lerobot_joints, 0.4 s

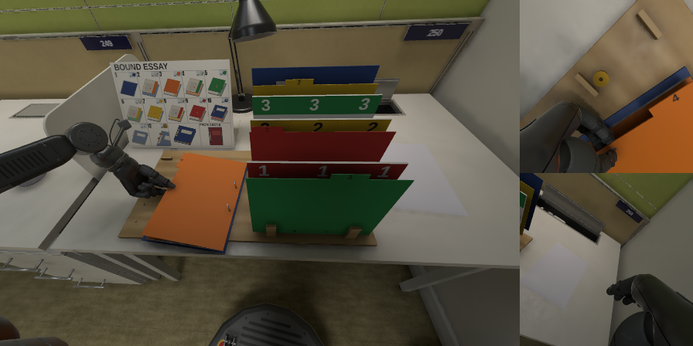R joints 35 105 18 98 105 -94 12, 369 -477 385, 0 0 -100, 100 0 0, 96, tips 15 -12 123, 21 106 124, 4 106 125, -13 107 122, -28 104 102. L joints 104 85 -104 99 114 -73 104, 426 368 50, 7 -89 -45, 6 -45 89, 0, tips 16 -43 123, 24 -54 125, 6 -55 125, -10 -43 56, -22 -42 51. Torso joints 171. Base. Head 13 40. Camera 164 19 496, 62 17 -76, 22 -98 -4
{"right_j1.pos": 35.4, "right_j2.pos": 104.8, "right_j3.pos": 18.4, "right_j4.pos": 97.9, "right_j5.pos": 105.2, "right_j6.pos": -93.7, "right_j7.pos": 12.4, "right_grip.pos": 100, "right_thumb_x.pos": 14.9, "right_thumb_y.pos": -12.0, "right_thumb_z.pos": 123.1, "right_index_x.pos": 21.1, "right_index_y.pos": 105.6, "right_index_z.pos": 124.2, "right_middle_x.pos": 3.9, "right_middle_y.pos": 106.3, "right_middle_z.pos": 125.3, "right_ring_x.pos": -12.5, "right_ring_y.pos": 106.7, "right_ring_z.pos": 121.6, "right_little_x.pos": -28.2, "right_little_y.pos": 104.4, "right_little_z.pos": 102.2, "left_j1.pos": 103.6, "left_j2.pos": 84.8, "left_j3.pos": -103.8, "left_j4.pos": 99.3, "left_j5.pos": 114.5, "left_j6.pos": -73.0, "left_j7.pos": 103.8, "left_grip.pos": 0, "left_thumb_x.pos": 15.7, "left_thumb_y.pos": -43.0, "left_thumb_z.pos": 122.7, "left_index_x.pos": 23.6, "left_index_y.pos": -54.2, "left_index_z.pos": 125.3, "left_middle_x.pos": 5.9, "left_middle_y.pos": -55.4, "left_middle_z.pos": 125.0, "left_ring_x.pos": -10.2, "left_ring_y.pos": -42.8, "left_ring_z.pos": 55.7, "left_little_x.pos": -21.9, "left_little_y.pos": -41.6, "left_little_z.pos": 51.0, "t1.pos": 170.9, "forward.pos": 0.0, "left.pos": 0.0, "turn_left.pos": 0.0, "pan.pos": 12.7, "tilt.pos": 39.7}

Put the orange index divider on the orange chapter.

{"right_j1.pos": 35.4, "right_j2.pos": 104.8, "right_j3.pos": 18.4, "right_j4.pos": 97.9, "right_j5.pos": 105.2, "right_j6.pos": -93.7, "right_j7.pos": 12.4, "right_grip.pos": 100, "right_thumb_x.pos": 14.9, "right_thumb_y.pos": -12.0, "right_thumb_z.pos": 123.1, "right_index_x.pos": 21.1, "right_index_y.pos": 105.6, "right_index_z.pos": 124.3, "right_middle_x.pos": 3.9, "right_middle_y.pos": 106.3, "right_middle_z.pos": 125.3, "right_ring_x.pos": -12.6, "right_ring_y.pos": 106.7, "right_ring_z.pos": 121.6, "right_little_x.pos": -28.2, "right_little_y.pos": 104.3, "right_little_z.pos": 102.2, "left_j1.pos": 103.9, "left_j2.pos": 85.0, "left_j3.pos": -103.4, "left_j4.pos": 99.1, "left_j5.pos": 114.3, "left_j6.pos": -74.0, "left_j7.pos": 103.7, "left_grip.pos": 2, "left_thumb_x.pos": 15.6, "left_thumb_y.pos": -39.6, "left_thumb_z.pos": 122.9, "left_index_x.pos": 22.5, "left_index_y.pos": -57.5, "left_index_z.pos": 125.7, "left_middle_x.pos": 5.8, "left_middle_y.pos": -58.5, "left_middle_z.pos": 124.9, "left_ring_x.pos": -10.3, "left_ring_y.pos": -43.0, "left_ring_z.pos": 55.2, "left_little_x.pos": -21.5, "left_little_y.pos": -41.5, "left_little_z.pos": 51.1, "t1.pos": 170.9, "forward.pos": -0.1, "left.pos": 0.2, "turn_left.pos": 0.0, "pan.pos": 12.8, "tilt.pos": 39.8}
